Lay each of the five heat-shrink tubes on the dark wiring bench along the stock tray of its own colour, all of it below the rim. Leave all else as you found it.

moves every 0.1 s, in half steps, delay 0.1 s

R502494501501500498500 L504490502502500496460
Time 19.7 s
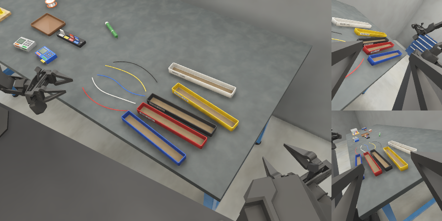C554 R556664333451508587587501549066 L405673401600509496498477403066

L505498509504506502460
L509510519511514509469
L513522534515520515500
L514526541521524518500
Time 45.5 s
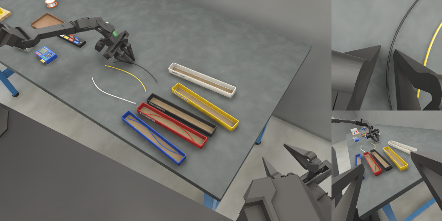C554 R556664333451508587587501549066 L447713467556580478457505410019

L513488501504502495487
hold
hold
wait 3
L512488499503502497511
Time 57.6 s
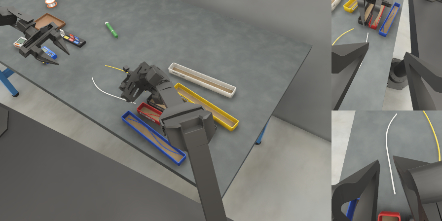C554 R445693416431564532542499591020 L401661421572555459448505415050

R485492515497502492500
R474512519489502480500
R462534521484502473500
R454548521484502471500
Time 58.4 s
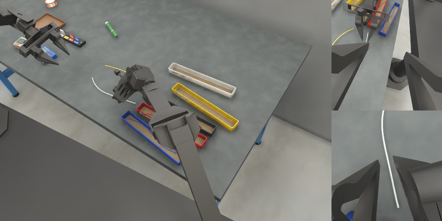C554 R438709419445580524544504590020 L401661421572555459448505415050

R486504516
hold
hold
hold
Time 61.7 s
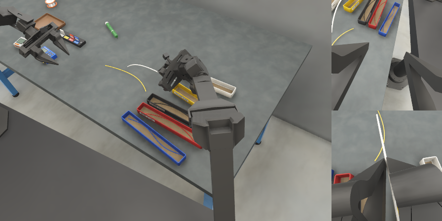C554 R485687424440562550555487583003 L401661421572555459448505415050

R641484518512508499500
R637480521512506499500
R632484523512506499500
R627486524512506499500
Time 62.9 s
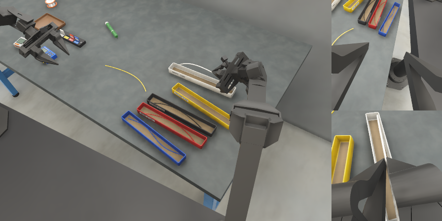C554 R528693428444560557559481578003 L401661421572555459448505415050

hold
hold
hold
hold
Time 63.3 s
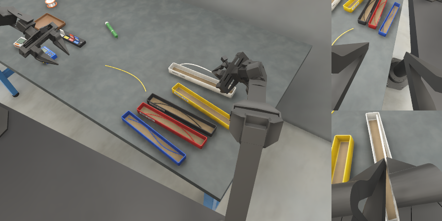C554 R528693428444560557559481578003 L401661421572555459448505415050

hold
R504474511
hold
hold
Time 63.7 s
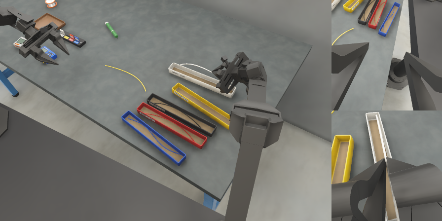C554 R528693428444560557559481578003 L401661421572555459448505415050

hold
hold
hold
hold
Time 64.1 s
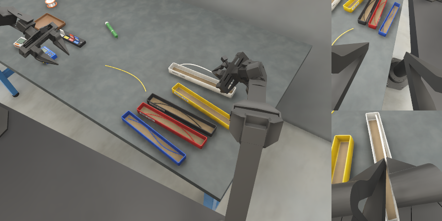C554 R528693428444560557559481578003 L401661421572555459448505415050

R497486512511498509500
R493500512514494517500
R488518508512494518500
R490530507
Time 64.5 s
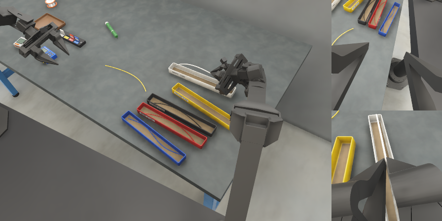C554 R526697428438555557558482580003 L401661421572555459448505415050

R499526513
R506524516504502500500
R509520519500504491500
R511512525494504480500
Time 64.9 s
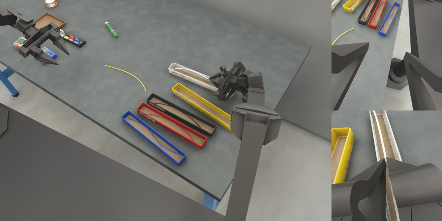C554 R527705429439555557559484579003 L401661421572555459448505415050

R510506526488504473500
R504498526487504470500
R499490522492502474500
hold
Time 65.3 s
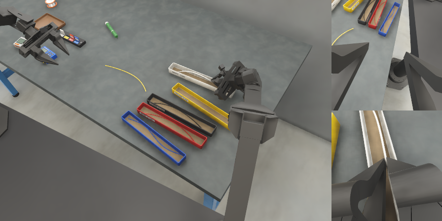C554 R527709431448568552558484580003 L401661421572555459448505415050

hold
hold
hold
R501474513507500499505
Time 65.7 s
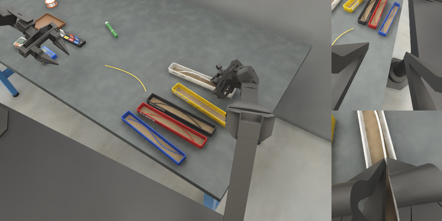C554 R528709431450570551558483580003 L401661421572555459448505415050

hold
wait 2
R501468512
R507438510
R512402503509502500500
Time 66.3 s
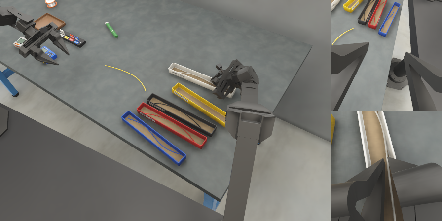C554 R527709431450570551558483580005 L401661421572555459448505415050

R519368497509502500500
R526346490511500505500
R530370482505498518500
R529406480499496528500
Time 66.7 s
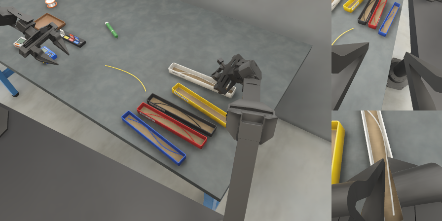C554 R528697429448568551558484580005 L401661421572555459448505415050

R523432488499498526500
R516444498
hold
hold
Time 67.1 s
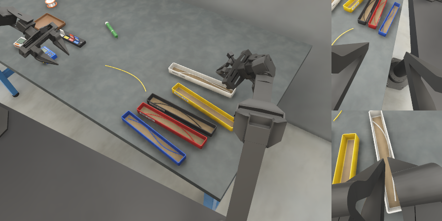C554 R532691425439563548558494581005 L401661421572555459448505415050

R467458511506506501515
R431448513506512501500
R389444514504516500500
R357440518504516500500
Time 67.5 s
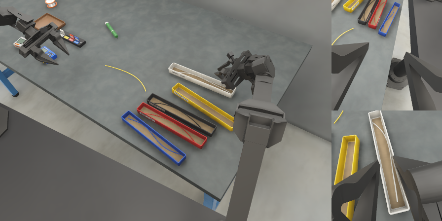C554 R526691426441563550563496578020 L401661421572555459448505415050

R346448517504518502500
R350460517504520502500
R358464514504522502500
R363470514502522501500
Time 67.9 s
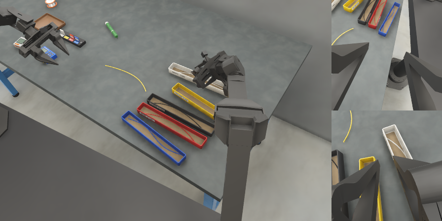C554 R505691427446565554569498572020 L401661421572555459448505415050

R362482515501522503500
R360496519499520502500
R363502518499518502500
R369510519499518502500
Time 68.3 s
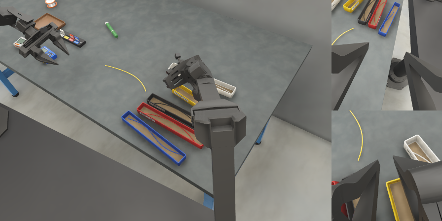C554 R484693429452566557578502563020 L401661421572555459448505415050

R384506519502516501500
R402498520504514502500
R433488518
R462480516
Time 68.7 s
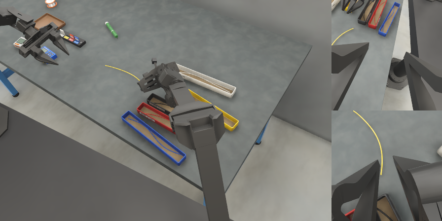C554 R466698430457568559583506555020 L401661421572555459448505415050

hold
hold
R487484525495502496500
R478498536484502491500
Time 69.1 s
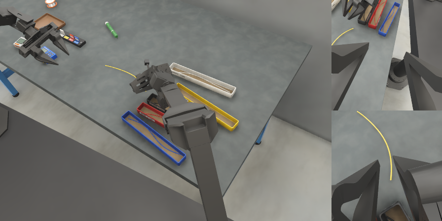C554 R463699430457568559584505555020 L401661421572555459448505415050

R471516546479502484500
R468526547479500482500
R470530544487498485500
R477528538493498490500
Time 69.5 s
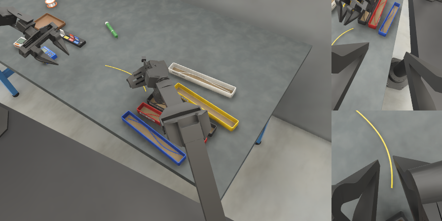C554 R459706436464579549585507552020 L401661421572555459448505415050

R484520532
R487510525505500498500
R490494517
hold
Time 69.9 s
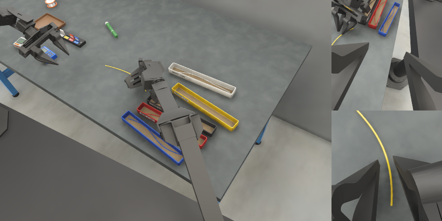C554 R458714440467582546585505552020 L401661421572555459448505415050

R489472510
R489472510507500503500
hold
hold
R488474508
R488478508
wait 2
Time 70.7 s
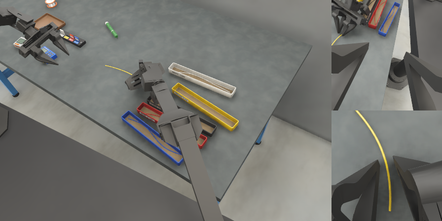C554 R458715440467582547585505552020 L401661421572555459448505415050

R489480506505500502486
hold
hold
hold
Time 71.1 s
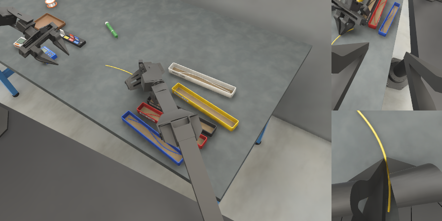C554 R458715440467581548585505552003 L401661421572555459448505415050

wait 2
R499432508507500503500
R507386510514500504500
R515352506521498507500
R519326506532496512500
R527326503540496518500
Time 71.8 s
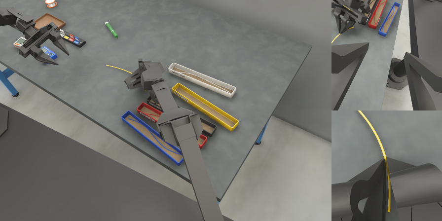C554 R458707439465580549585504553003 L401661421572555459448505415050

R533338495545496522500
R543344486547496523500
R555350474548496521500
R575364459539498515500
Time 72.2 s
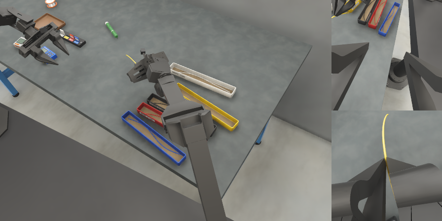C554 R463690437456566561581500559003 L401661421572555459448505415050

R594384445530500511500
R610412435521500507500
R617438429518500504500
R618456425514498502500
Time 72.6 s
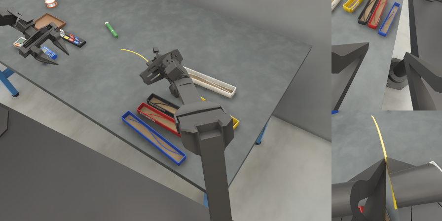C554 R476680427452556567579493562003 L401661421572555459448505415050

R615466424514498502500
R612468425513498501500
R613470423513498499500
R615470424513498499500
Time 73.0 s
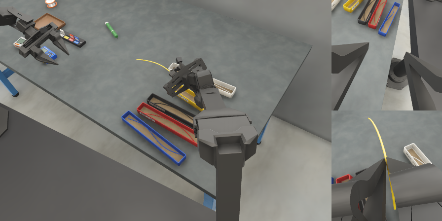C554 R494680415451554569577490563003 L401661421572555459448505415050

R615472422513498499500
R612480425512498499500
R607488427
R593504434
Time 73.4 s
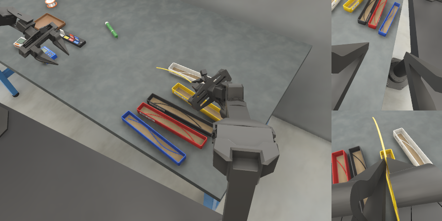C554 R512681403450552569575486564003 L401661421572555459448505415050

R580516443506498501500
R565520452
R553518464
R535514476
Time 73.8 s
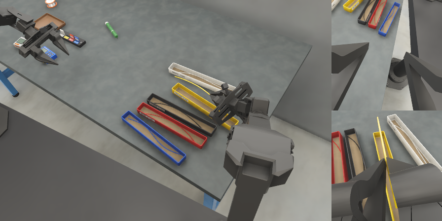C554 R526686393450551570575485565003 L401661421572555459448505415050

hold
R508496497503500499500
hold
hold
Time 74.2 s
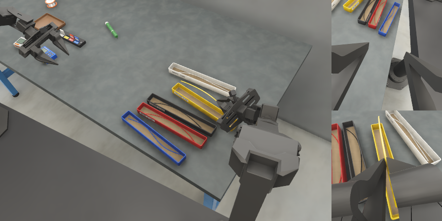C554 R528688391449551570575485565003 L401661421572555459448505415050

hold
hold
hold
hold
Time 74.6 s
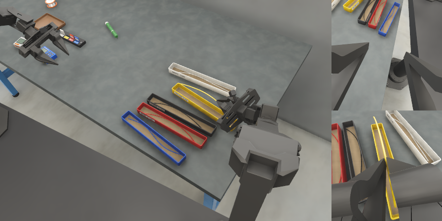C554 R528688391449551570575485565003 L401661421572555459448505415050

hold
hold
hold
hold
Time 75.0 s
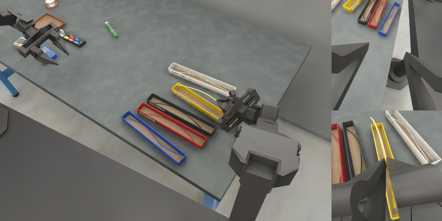C554 R528688391449551570575485565003 L401661421572555459448505415050

hold
hold
hold
hold
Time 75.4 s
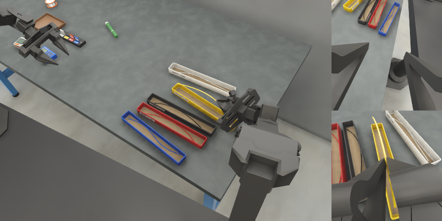C554 R528688391449551570575485565003 L401661421572555459448505415050

hold
hold
hold
hold
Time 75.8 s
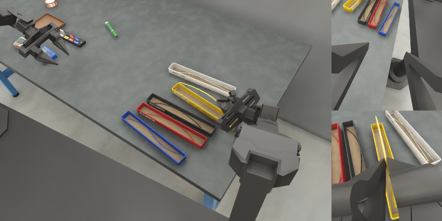C554 R528688391449551570575485565003 L401661421572555459448505415050

hold
R500508504505500498500
R497526507507498499500
R494542508
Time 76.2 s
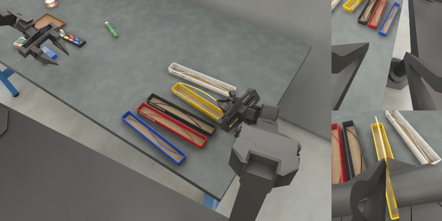C554 R528689391450550570574484565003 L401661421572555459448505415050

R490548507506498501500
R492548508
R496546509504500500500
R501542512495504496500
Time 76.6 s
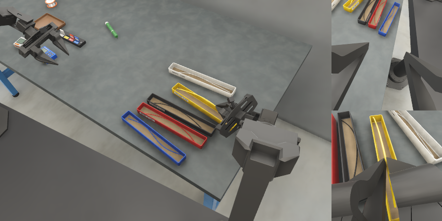C554 R528697392449549571573482565003 L401661421572555459448505415050

R506534516488508488500
R508514521483512479500
R509492528482514472500
R511482529481514470500
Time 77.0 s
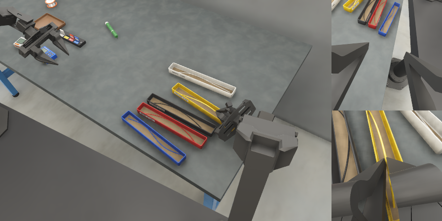C554 R529706392456559568576484563003 L401661421572555459448505415050

R512470532483512469500
R512470527492508474500
hold
hold
